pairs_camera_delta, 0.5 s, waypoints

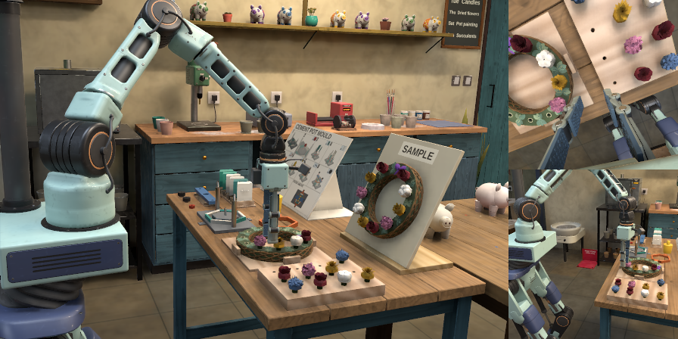R 41 157 1335, -2 98 22, 20 22 -96, 42. Base. Camera 551, 3 -98 -21

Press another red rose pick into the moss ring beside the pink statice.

position x=+33 y=+32 z=-105 rotation rx=-0.5 ry=+10.7 rz=+2.3 | base forward=+0 left=+0 turn_left=+0.0
